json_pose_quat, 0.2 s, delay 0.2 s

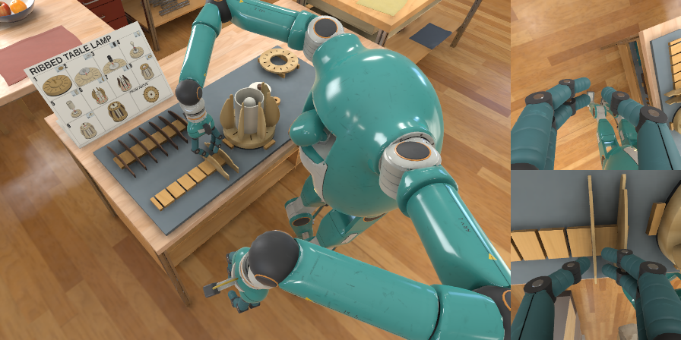R 405 -171 95, -14 12 -98, -86 -50 6, 13, tips 0 -16 146, 12 15 147, -12 15 147. L 428 338 294, 21 -20 -96, 10 -97 22, 13, tips 0 16 146, 12 -15 147, -12 -14 147. Base. Camera 458 537 953, -17 -56 -81, -97 26 2
{"right": {"position": [0.405, -0.171, 0.095], "rotation": [0.017, -0.863, 0.497, 0.089], "gripper": 0.013, "thumb": [0.000, -0.016, 0.146], "index": [0.012, 0.015, 0.147], "middle": [-0.012, 0.015, 0.147]}, "left": {"position": [0.428, 0.338, 0.294], "rotation": [0.105, 0.988, 0.060, 0.099], "gripper": 0.013, "thumb": [0.000, 0.016, 0.146], "index": [0.012, -0.015, 0.147], "middle": [-0.012, -0.014, 0.147]}, "base": [0.000, 0.000, 0.000]}

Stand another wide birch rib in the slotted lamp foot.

{"right": {"position": [0.406, -0.170, 0.069], "gripper": 0.008, "thumb": [0.000, -0.011, 0.146], "index": [0.012, 0.009, 0.147], "middle": [-0.012, 0.010, 0.147]}, "left": {"position": [0.428, 0.338, 0.295], "middle": [-0.012, -0.014, 0.146]}}
